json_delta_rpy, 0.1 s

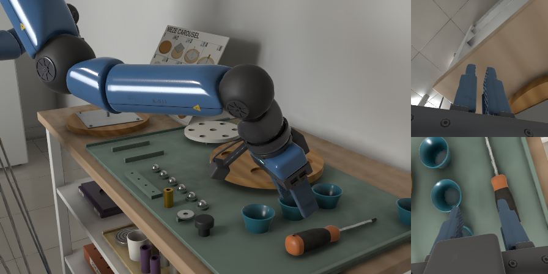R 448 -636 82, 51 2 -86, -12 -99 -9, 50. L 380 356 72, 0 0 -100, 62 -79 0, 14. Base. Camera -38 -1135 429, 50 80 -34, 85 -53 0

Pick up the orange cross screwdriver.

{"right": {"position": {"x": -0.3, "y": -9.2, "z": -4.9}, "rotation": {"roll": -1.3, "pitch": -0.1, "yaw": 1.5}}}
